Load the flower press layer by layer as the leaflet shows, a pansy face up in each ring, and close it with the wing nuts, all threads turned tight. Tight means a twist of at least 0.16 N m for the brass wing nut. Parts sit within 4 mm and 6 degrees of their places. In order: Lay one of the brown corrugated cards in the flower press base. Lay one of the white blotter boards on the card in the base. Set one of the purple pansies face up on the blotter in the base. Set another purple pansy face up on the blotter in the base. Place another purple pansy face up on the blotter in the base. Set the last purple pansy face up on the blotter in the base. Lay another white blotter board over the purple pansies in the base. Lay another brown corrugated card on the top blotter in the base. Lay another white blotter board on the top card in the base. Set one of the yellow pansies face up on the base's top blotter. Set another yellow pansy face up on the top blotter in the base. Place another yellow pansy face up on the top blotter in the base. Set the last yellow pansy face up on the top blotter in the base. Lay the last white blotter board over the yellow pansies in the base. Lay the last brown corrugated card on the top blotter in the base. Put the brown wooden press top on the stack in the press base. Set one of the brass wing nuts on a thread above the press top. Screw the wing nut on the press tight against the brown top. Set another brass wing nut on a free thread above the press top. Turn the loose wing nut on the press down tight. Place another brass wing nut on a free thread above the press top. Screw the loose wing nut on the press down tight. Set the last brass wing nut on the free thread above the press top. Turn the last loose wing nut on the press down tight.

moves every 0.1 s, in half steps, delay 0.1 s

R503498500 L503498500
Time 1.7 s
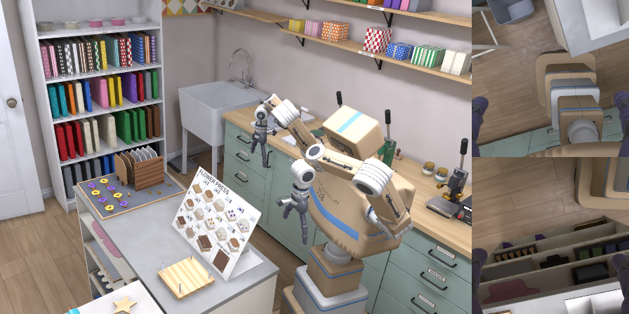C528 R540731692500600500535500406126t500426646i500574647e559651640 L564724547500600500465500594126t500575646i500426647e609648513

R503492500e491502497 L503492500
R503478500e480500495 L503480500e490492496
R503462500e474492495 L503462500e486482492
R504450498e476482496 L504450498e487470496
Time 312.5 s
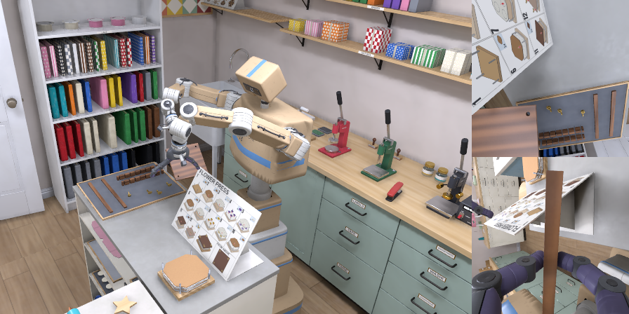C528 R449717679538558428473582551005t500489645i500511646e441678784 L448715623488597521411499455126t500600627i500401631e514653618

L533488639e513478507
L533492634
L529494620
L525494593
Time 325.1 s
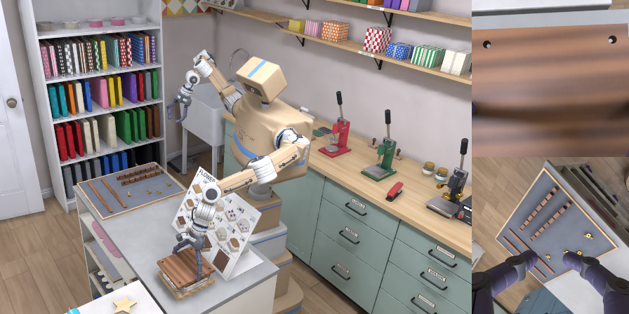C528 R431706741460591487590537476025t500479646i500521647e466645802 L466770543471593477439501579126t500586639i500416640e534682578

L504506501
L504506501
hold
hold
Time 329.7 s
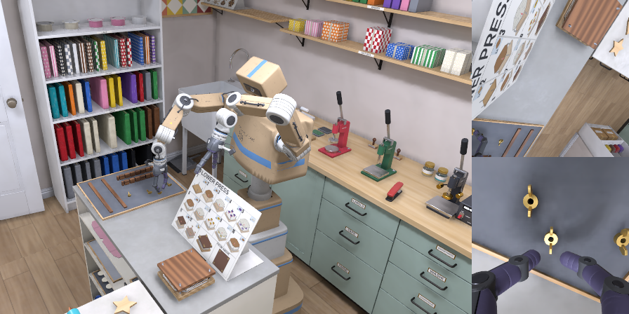C528 R420778685500600501547499588020t500481646i500518647e445681727 L479705608467591474469464412126t500601627i500400630e549631600

R503512503 L503496503
hold
hold
hold
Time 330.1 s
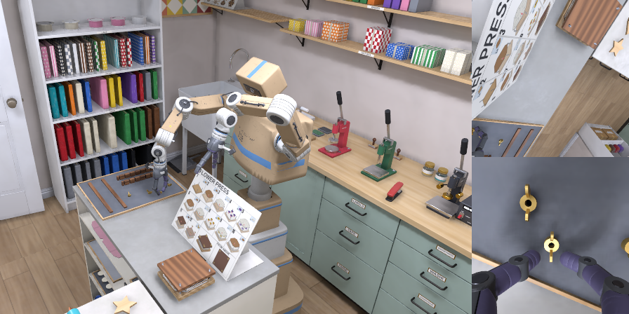C528 R420781685500600500547500588020t500481646i500518647e445685727 L479705608467591474469464412126t500601627i500400630e549631601

Rt500506500i500495500
R503498503499500499500
Rt500506500i500495500
Rt500506500i500495500
Rt500506500i500495500
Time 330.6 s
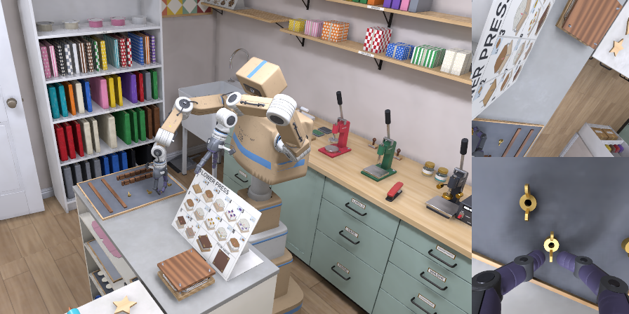C528 R420781685501600500547500588010t500487646i500514647e445685728 L479705608467591474469464412126t500601627i500400630e549631601

Rt500506500i500495500
Rt500505500i500495500
Rt500502499i500498499
Rt500508495i500488494
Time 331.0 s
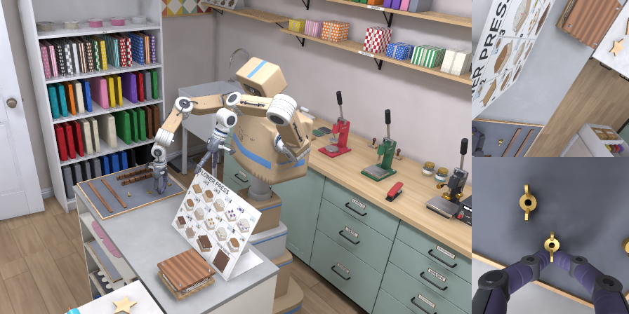C528 R420781685501600500547500588000t500493647i500510647e445685728 L479705608467591474469464412126t500601627i500400630e549631601

Rt500514492i500479489
R502496504t500517490i500475486
R503490503t500516491
R502482504
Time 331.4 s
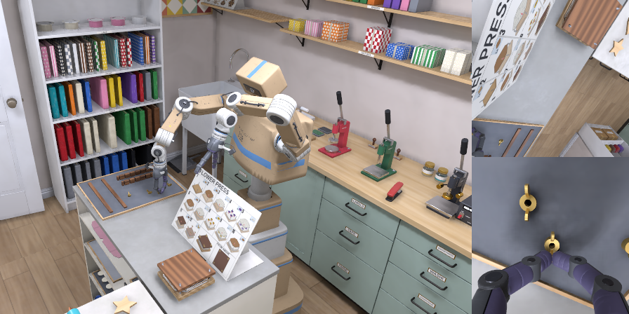C528 R420781685501600500547500588000t500495645i500508646e445685728 L479705608467591474469464412126t500601627i500400630e549631601

R502470510
R502458524500498503500
R504448548499494504500
R504440576499490504500
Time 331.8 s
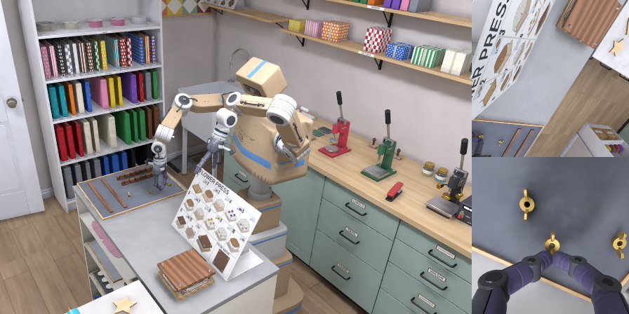C528 R420776687499600500546501589000t500495645i500508646e443681731 L479705608467591474469464412126t500601627i500400630e549631601

R502434605499488504500
R503434619499486504500
R503432627499486507500
R503432627499486507500
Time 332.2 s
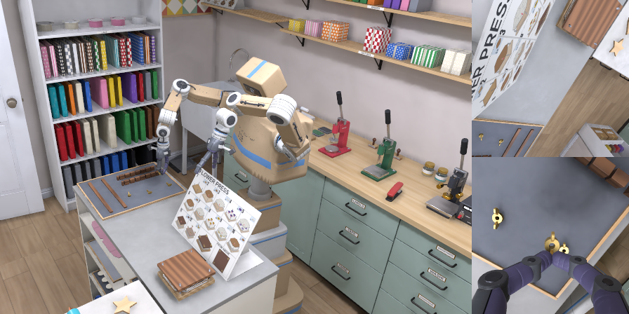C528 R420763706495600498539504592000t500495645i500508646e439669755 L479705608467591474469464412126t500601627i500400630e549631601

R503432627500486506500
R503430630502486507500
R503430630502486507500e549480625
R503434624502486507500
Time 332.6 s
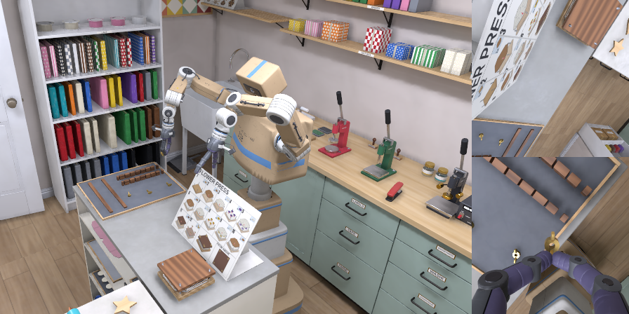C528 R420749733489599495529508595000t500495645i500508646e445662784 L479705608467591474469464412126t500601627i500400630e549631601

R504440612503486506500
R503450592503490503500e545510571
R504464562501494501500e535498542
R502476538501496501500e523492522
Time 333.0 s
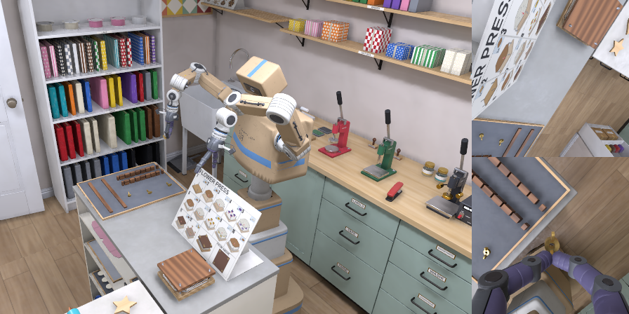C528 R421737756484599494519509598000t500495645i500508646e457663806 L479705608467591474469464412126t500601627i500400630e549631600

R503488517
R504494504503500500500 L504498498
hold
hold
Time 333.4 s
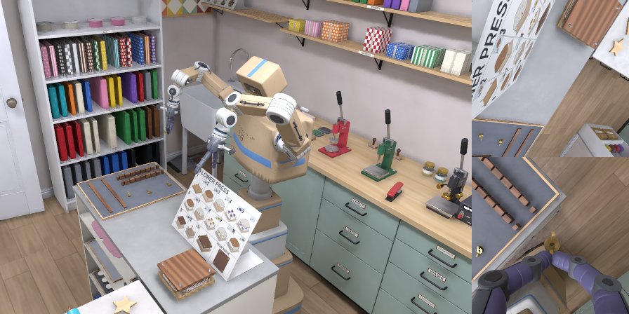C528 R421734761484598494517509598000t500495645i500508646e460662810 L479705608467591474469464412126t500601627i500400630e549631600

hold
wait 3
B500500501
B499502508
B497505518
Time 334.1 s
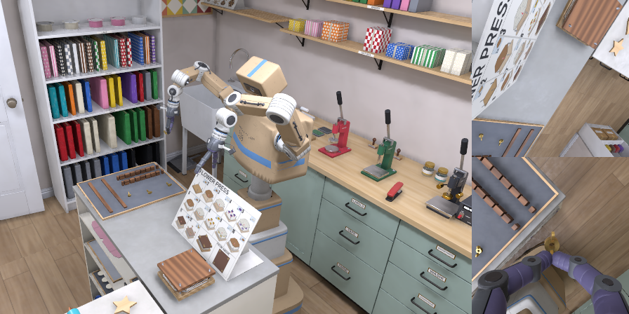C528 R421734761484599494517509598000t500495645i500508646e459662808 L479705608467591474470463412126t500601627i500400630e550631600

R506494497 B495507530
B494510541
Rt500515493i500475486 B492512551
B490514560
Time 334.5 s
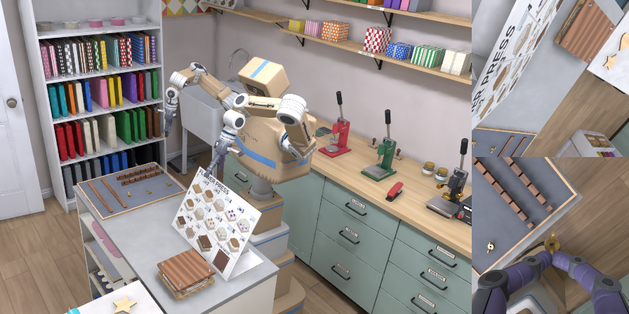C528 R420734749485599493509509599000t500495645i500508646e454662800 L490705601469591471477463410126t500601627i500400630e560631599

B489516569
B489517573
R503496500 B488518578
B487518580
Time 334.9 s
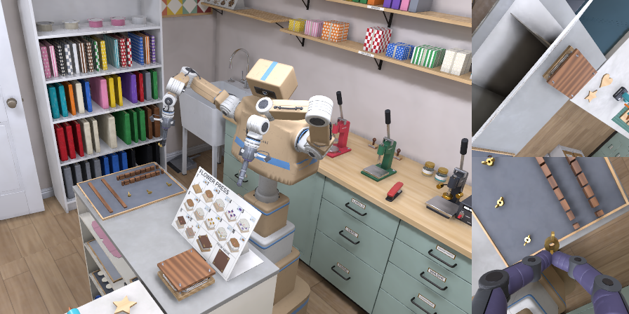C528 R420734720486599490490508599000t500494646i500508646e444662777 L518705588475591466495464407126t500601627i500400630e587631600

B487518580
B487519580
B488518575
B488517571
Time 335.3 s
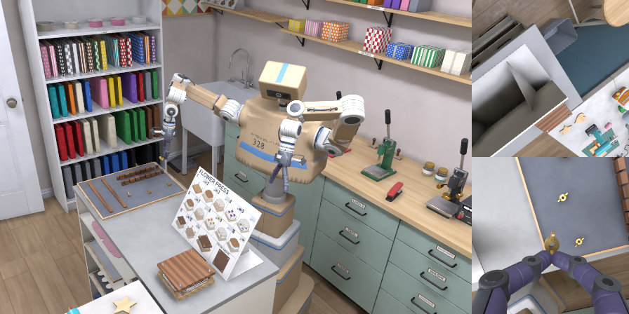C528 R430734682489599487464508593000t500494646i500508646e438662740 L558705580485591461519464409126t500601627i500400630e626631611

B489515564
B491513555
B493511546
B495508534
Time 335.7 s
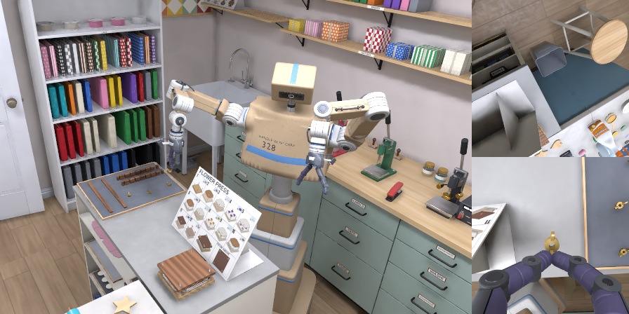C528 R441733660491599485450508586000t500494646i500508646e439662722 L584705581491591459534464413126t500601627i500400630e642631621

B496505524
B498502512
R500498503 B501501507
B504500512
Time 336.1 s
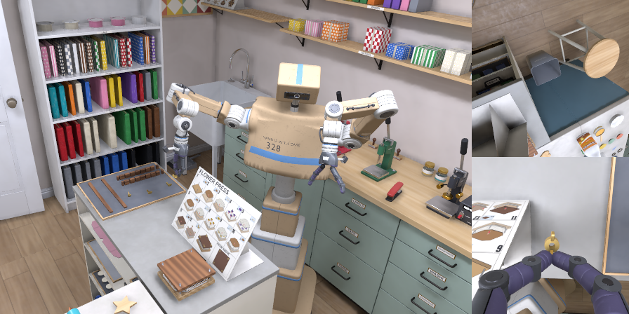C528 R447733650493599485443508582000t500494646i500508646e440662712 L596705583495591458540464416126t500601627i500400630e651631626

B507498523
B510497535
B513497545
B516497555
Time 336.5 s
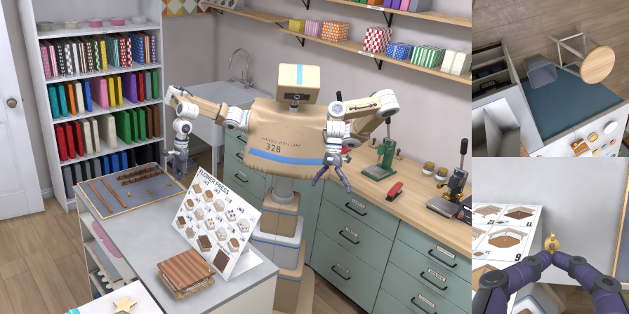C528 R449734640494599484438509578000t500494646i500508646e439662701 L602705582498591458546463419126t500601627i500400630e654631629

B518497564
B519497570
B521497575
B522496579
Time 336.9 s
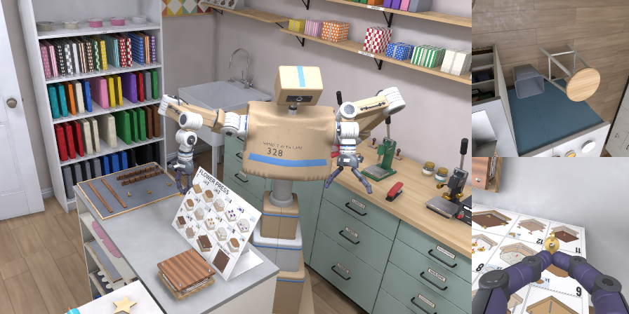C528 R458734610497599483425508566000t500494646i500508646e437662669 L619705581505591458560464428126t500601627i500400630e662631637

B523496580
B523497580
B522497579
B520496573
